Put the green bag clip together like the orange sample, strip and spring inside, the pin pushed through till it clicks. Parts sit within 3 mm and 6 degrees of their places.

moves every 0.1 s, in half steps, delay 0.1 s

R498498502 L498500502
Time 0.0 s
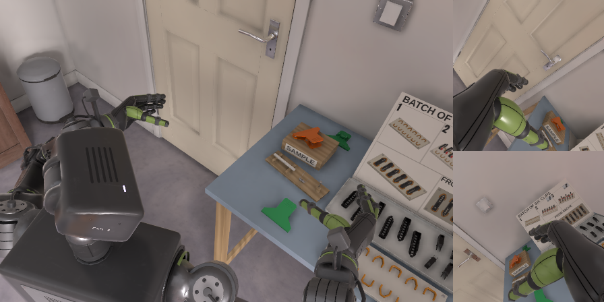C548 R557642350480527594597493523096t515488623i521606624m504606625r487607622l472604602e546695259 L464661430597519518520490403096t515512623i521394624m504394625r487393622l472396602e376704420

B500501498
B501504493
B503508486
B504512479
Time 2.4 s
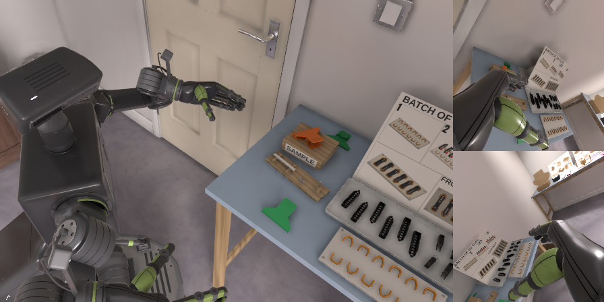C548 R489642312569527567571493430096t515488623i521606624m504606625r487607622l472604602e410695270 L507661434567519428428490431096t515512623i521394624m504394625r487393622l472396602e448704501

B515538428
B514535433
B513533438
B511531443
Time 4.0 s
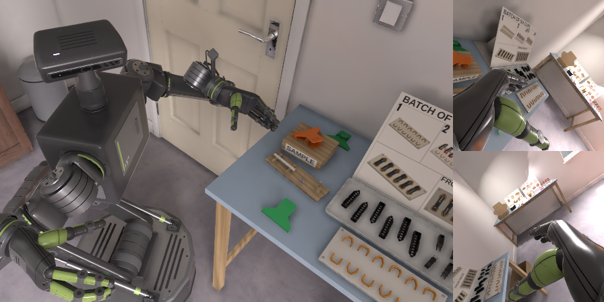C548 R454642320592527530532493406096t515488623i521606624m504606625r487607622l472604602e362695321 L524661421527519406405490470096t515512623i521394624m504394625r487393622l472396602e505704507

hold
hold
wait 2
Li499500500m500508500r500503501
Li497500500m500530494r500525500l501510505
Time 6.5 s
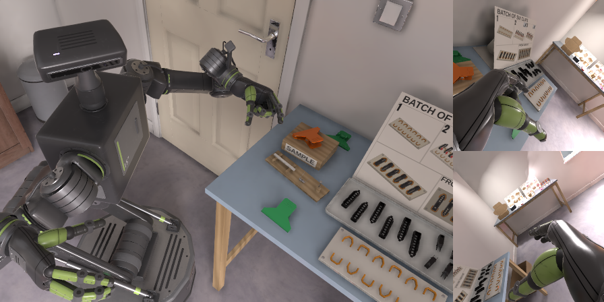C548 R454642320592527530533493406096t515488623i521606624m504606625r487607622l472604602e362695321 L533661426516537408403491479049t515498627i515412625m506457574r490460566l479461559e504699514

L551500533531518504500t500498498i500506500
L551504531531518502500t500492499i500504500
L551506529531518500500t500497500i500501500
L551510529531518500500t500491500i500511499m500500499r500499498l500500499
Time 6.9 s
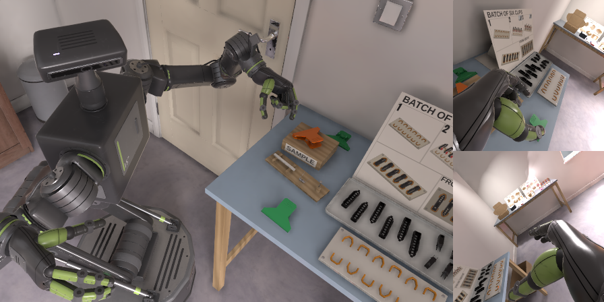C548 R454642320592527530533493406096t515488623i521606624m504606625r487607622l472604602e362695321 L542662432504555417401492490041t515494624i515419625m506457574r490460566l479461559e504692518

L551512529531518500500t500496500i500501500m500499500r500499500l500501500
L551514529530518498500m500500501l500500501
L551516529532518496500t500498500m500500501r500500501l500500501
L550518527532518496500
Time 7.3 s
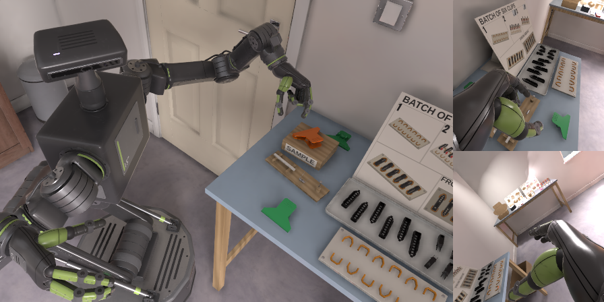C548 R454642320592527530532493406096t515488623i521606624m504606625r487607622l472604602e362695321 L554666440492575434400493504033t515487624i515422625m506456575r490459566l479461560e506685517

L550520527532518496500
L550522527531518494500
L548522527531518492500
L548524527531518492500
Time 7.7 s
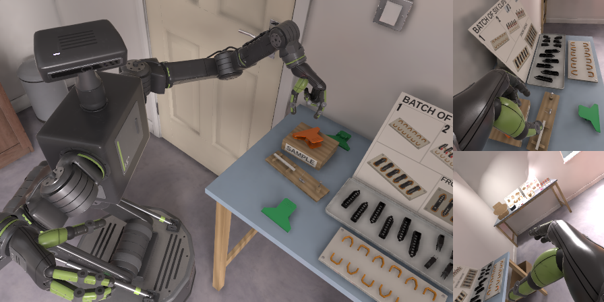C548 R454642320592527530532493406096t515488623i521606624m504606625r487607622l472604602e362695321 L565671447487589456402494517032t515486624i515421625m506456575r490460566l479461560e509679514

L548526527529516490500
L548526527528516488500
L549528529530516488500
L546528527530518488500
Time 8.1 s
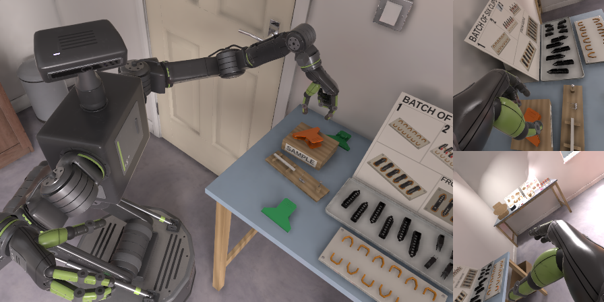C548 R454642320592527530532493406096t515488623i521606624m504606625r487607622l472604602e362695321 L574676453488596476404495527032t515486624i515421625m506456575r490460566l479461560e510675510

L546530527530518488500
L546532527528516486500
L546536527527516484500
L546540527527518484500
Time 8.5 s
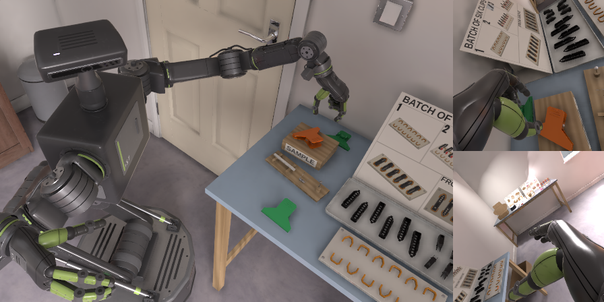C548 R454642320592527530533493406096t515488623i521606624m504606625r487607622l472604602e362695321 L586684461497600502409497540032t515486624i515421625m506456575r490460566l479461560e512672506

L547542529527518484500
L547544529527516482500
L545546530527516480500
L545548530525518481500
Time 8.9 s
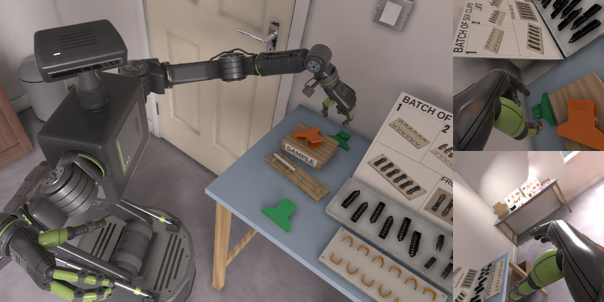C548 R454642320592527530533493406096t515488623i521606624m504606625r487607622l472604602e362695321 L597693468511597523414498552032t515486624i515421625m506456575r490460566l479461560e512674504

L545550532524516479500
L545552530524516479500
L542554528522516479500
L535546524517514482500
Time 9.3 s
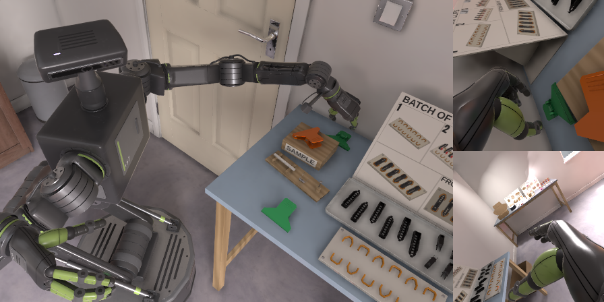C548 R454642320592527530533493406096t515488623i521606624m504606625r487607622l472604602e362695321 L607704475529588538421499562032t515486624i515421625m506456575r490460566l479461560e512679504

L526532519514510487500
L515518511509506492500
hold
hold
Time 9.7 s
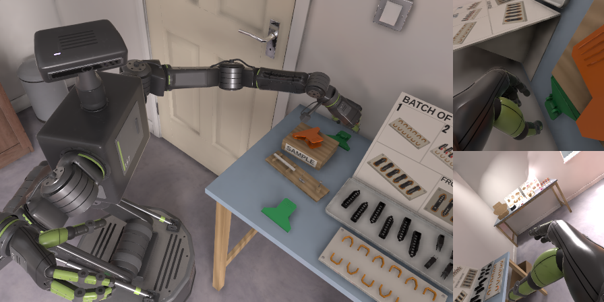C548 R454642320592527530533493406096t515488623i521606624m504606625r487607622l472604602e362695321 L613711478538582543426499567032t515486624i515421625m506456575r490460566l479461560e511684505

hold
L505518505498498500500
L510538508498496500500
L511544506
L507536505
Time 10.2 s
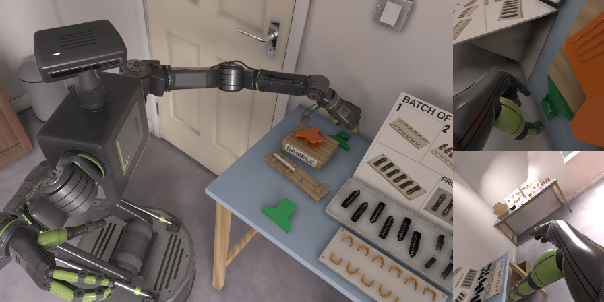C548 R454642320592527530533493406096t515488623i521606624m504606625r487607622l472604602e362695321 L613715479538582543425500566032t515486624i515421625m506456575r490460566l479461560e511685504

L503530504e498506502
L502522502
L502514502
L500512500
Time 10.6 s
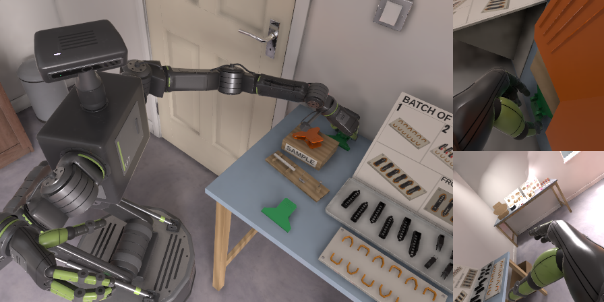C548 R454642320592527530533493406096t515488623i521606624m504606625r487607622l472604602e362695321 L615722480538582543425500566032t515486624i515421625m506456575r490460566l479461560e511687504

hold
L500504502498498500500
hold
L500504502500500500500i500499500
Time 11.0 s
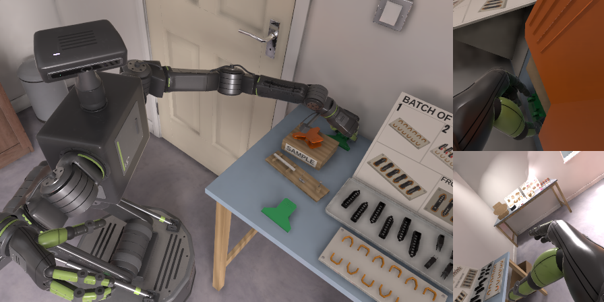C548 R454642320592527530533493406096t515488623i521606624m504606625r487607622l472604602e362695321 L615723479538582543424501565032t514486624i515421625m506456575r490460566l479461560e511688504

hold
L500498502
L500474502t502499500
L502440502
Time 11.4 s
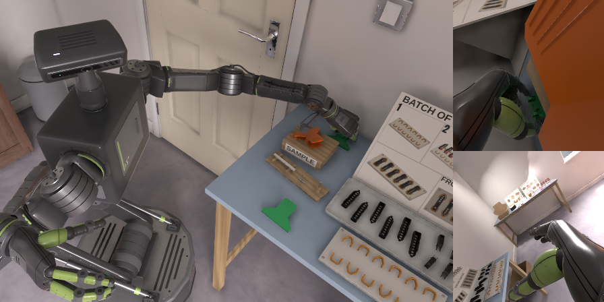C548 R454642320592527530533493406096t515488623i521606624m504606625r487607622l472604602e362695321 L615723479538582543424500565032t514486624i515421625m506456575r490460566l479461560e511688504

L503412504t500499500
L503408505t499500500
L505456507
L508512511502500502500
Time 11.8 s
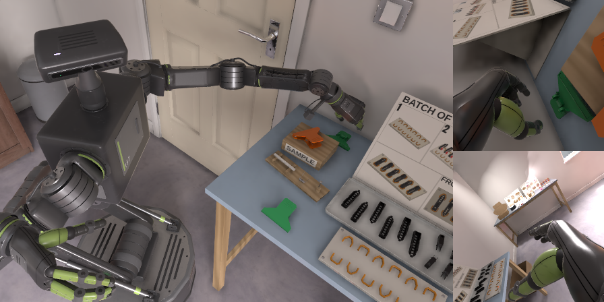C548 R454642320592527530533493406096t515488623i521606624m504606625r487607622l472604602e362695321 L615706480538582543424501565032t515485624i515420625m506456575r490460566l479461560e512680503

L508544511
L505544505
L500526502
L498508502
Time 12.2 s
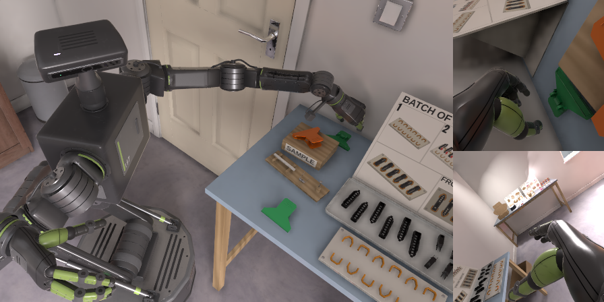C548 R454642320592527530533493406096t515488623i521606624m504606625r487607622l472604602e362695321 L617712482537582544424499565032t515485624i515420625m506456575r490460566l479461560e512682502

hold
hold
L488510490500504500500
L476522480498508500500
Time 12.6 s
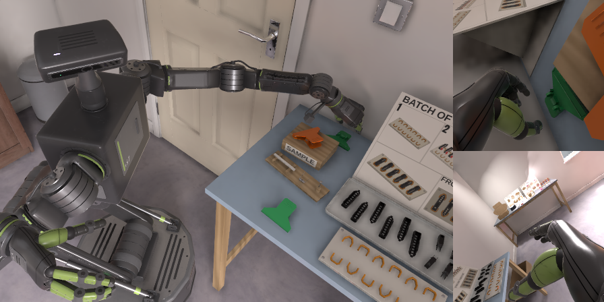C548 R454642320592527530533493406096t515488623i521606624m504606625r487607622l472604602e362695321 L616713482537582544424500565032t515485624i515420625m506456575r490460566l479461560e512683502

L479530486
L488528492500502498500
L495522497
L500514498
